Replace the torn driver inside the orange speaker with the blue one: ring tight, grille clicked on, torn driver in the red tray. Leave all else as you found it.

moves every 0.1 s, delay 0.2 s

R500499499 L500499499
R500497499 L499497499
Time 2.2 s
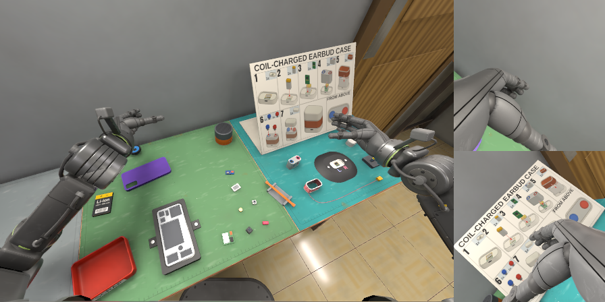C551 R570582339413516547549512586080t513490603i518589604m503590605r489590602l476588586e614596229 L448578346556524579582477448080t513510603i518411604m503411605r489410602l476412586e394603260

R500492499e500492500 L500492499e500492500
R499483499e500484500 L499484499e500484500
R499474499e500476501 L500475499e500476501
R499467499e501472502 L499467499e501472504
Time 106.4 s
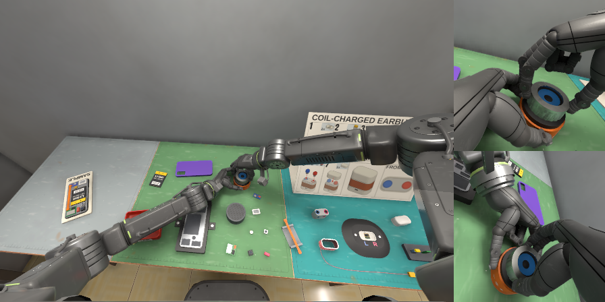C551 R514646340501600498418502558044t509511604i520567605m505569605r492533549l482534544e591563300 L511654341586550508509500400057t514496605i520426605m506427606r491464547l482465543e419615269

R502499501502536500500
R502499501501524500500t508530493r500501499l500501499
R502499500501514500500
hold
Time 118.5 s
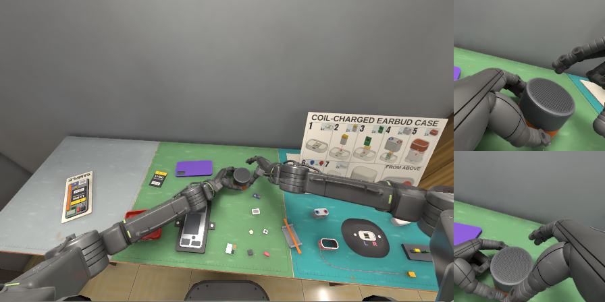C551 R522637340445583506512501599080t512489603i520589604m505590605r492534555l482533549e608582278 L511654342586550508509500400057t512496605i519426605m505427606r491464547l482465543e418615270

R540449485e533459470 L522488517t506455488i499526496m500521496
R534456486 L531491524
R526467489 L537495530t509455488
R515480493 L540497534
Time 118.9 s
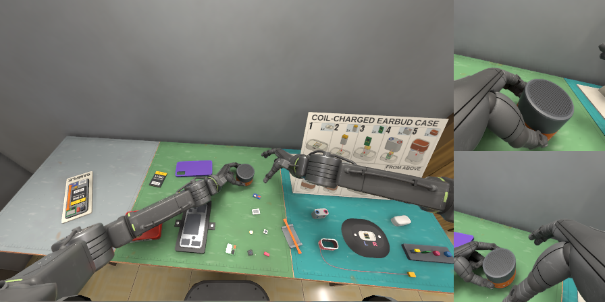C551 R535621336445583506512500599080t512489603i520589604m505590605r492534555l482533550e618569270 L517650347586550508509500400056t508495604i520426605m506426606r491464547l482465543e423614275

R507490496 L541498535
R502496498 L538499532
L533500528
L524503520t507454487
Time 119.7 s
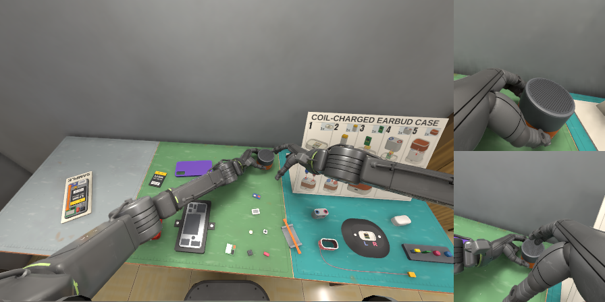C551 R538616334445583506512501599080t512489603i520589604m505590605r492534555l482533550e621565265 L537652363586550508509500400057t512496605i520426605m506427606r491464547l482465543e448609288

hold
L499501499
hold
hold
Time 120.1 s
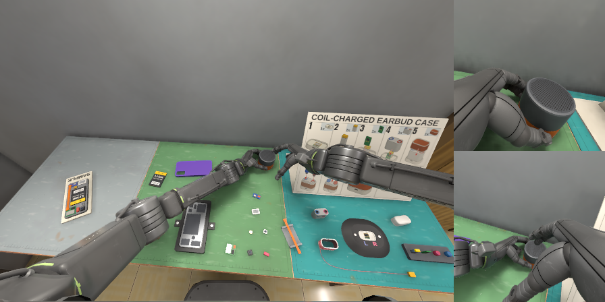C551 R538616334445583506512501599080t512489603i520589604m505590605r492534555l482533550e621565265 L537654364586550508509500400057t514496605i520426605m506427606r491464547l482465543e451609288

hold
Lt502475497i498513499m499510498
Lt499500500i499500500m500501500
Lt500501500i500499500m500499500
L499500499t500501500i500499500m500499500
Lt500501500i500498500m500498500
Lt500502500i500497500m500497500
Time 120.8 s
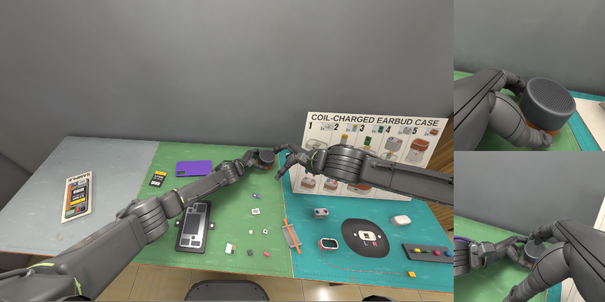C551 R538616334445583506512501599080t512489603i520589604m505590605r492534555l482533550e621565265 L537654364586550508509500400060t514498605i520424605m506426606r491464547l482465543e451609288

Lt499508499i500492500m500492500r500502502l500501503
Lt499508499i500490499m500489499r500502503l500501502
Lt499505500i500493500m500493500r500502506l501502505
Lt500501500i500499500m499498499l500501502
L496496499t500503500i500497500m499497500l501502503
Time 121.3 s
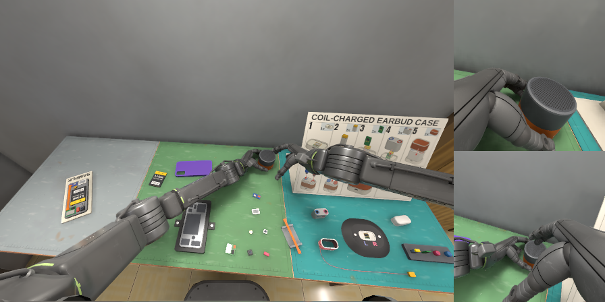C551 R539616334445583506512501599080t512489603i520589604m505590605r492534555l482533550e621565265 L537654363586550508509500400078t513506604i520415605m506416606r491466549l481466545e451609288

L491490498t500504499m500495500r500500502l501501503
L485484498m500495500l501501502
L480479497r500500502e469493506
L475474496l500499501e462490507
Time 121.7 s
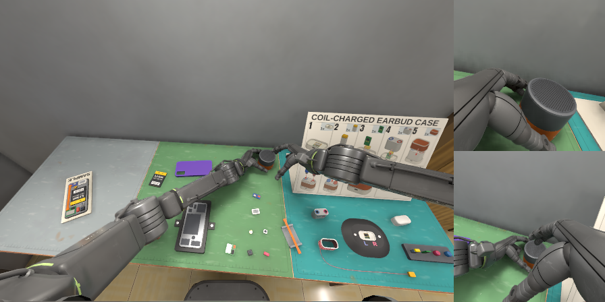C551 R538616334445583506512501599080t512489603i520589604m505590605r492534555l482533550e621565265 L536653363586550508509500400080t513509603i520411604m505412606r491466554l482468549e447609288

L469468495e456486508
L464464495
L462461495
L464463495
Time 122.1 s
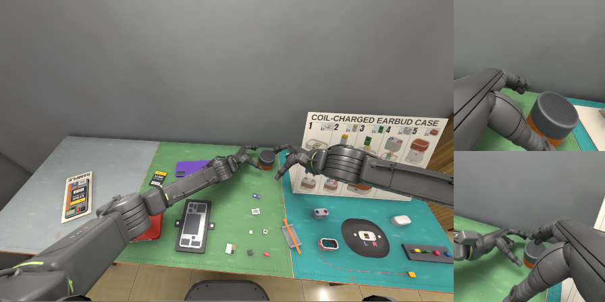C551 R539616334445583506512501599080t512489603i520589604m505590605r492534555l482533550e621565265 L528645363586550508510500400080t513511603i520411604m505410605r491466555l482467550e434606290

L471469495
R499499499 L480478496
L489488497
hold
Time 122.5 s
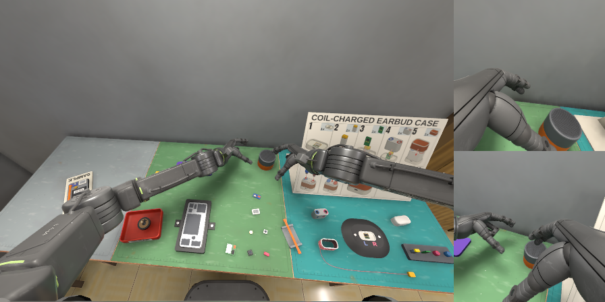C551 R539616334445583506512501599080t512489603i520589604m505590605r492534555l482533550e621565265 L518634362586550508510500400080t513511603i520411604m505410605r491466555l482467550e422600291

hold
hold
hold
hold
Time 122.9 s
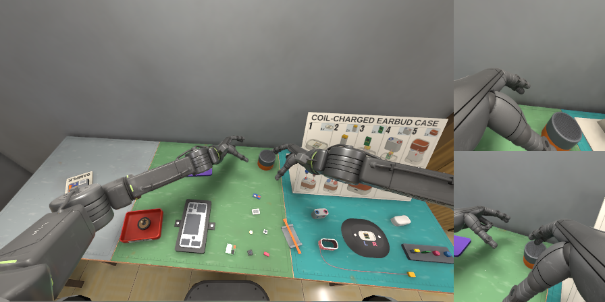C551 R539616334445583506512501599080t512489603i520589604m505590605r492534555l482533550e621565265 L516632361586550508509500400080t513511603i520411604m505410605r491466555l482467550e420599291

hold
L498499499
hold
hold
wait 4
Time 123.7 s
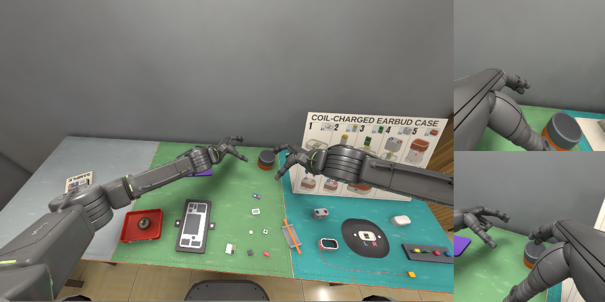C551 R539616334445583506512501599080t512489603i520589604m505590605r492534555l482533550e621565265 L516632361586550508509500400080t513511603i520411604m505410605r491466555l482467550e420599291

hold
hold
hold
hold
